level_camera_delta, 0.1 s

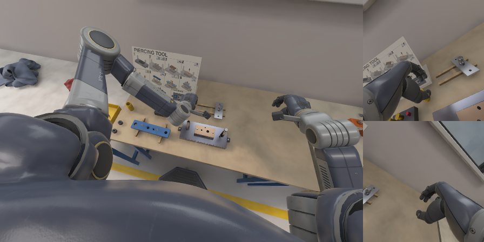R 405 437 285, 10 94 32, 28 -34 90, 30, tips 15 24 125, 24 69 125, 7 70 125, -10 40 66, -22 39 59. L 65 553 382, 17 96 24, -22 27 -94, 32, tips 15 -23 125, 24 -70 125, 6 -70 125, -10 -40 66, -21 -39 59. Base. Head 14 62. Camera 691, 0 88 47, 100 0 0

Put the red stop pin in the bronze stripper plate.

R500500500500500500501t499500500m500500500r500500499l501500500 L447490529496499503494t500499500i500501500m500499500r500499500l501500500 B500500500 E500499
